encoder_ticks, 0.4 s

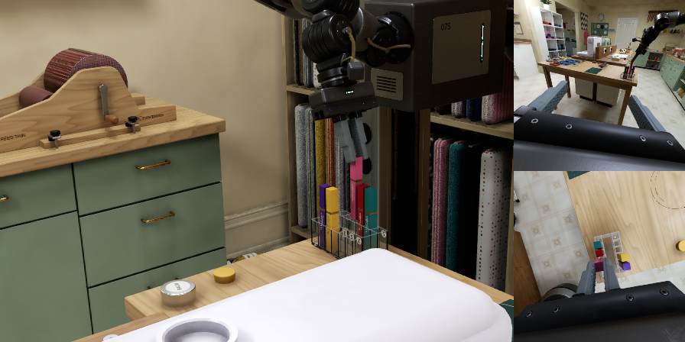R joints -15 117 3 85 -55 23 -73, 483 -673 171, 37 -3 -93, -8 -100 0, 15. L joints 41 8 -7 123 -78 -20 -115, 515 -5 227, 37 -93 -7, -92 -35 -16, 110. Torso joints 605. Camera 1431 -1518 534, -79 53 -29, 57 82 -5
1883,3385,2079,3017,1419,2309,1220,15,2519,2134,1964,3451,1163,1824,744,110,605

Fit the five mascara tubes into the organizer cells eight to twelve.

1875,3375,2078,3023,1429,2296,1222,0,2519,2134,1964,3451,1163,1824,744,110,605
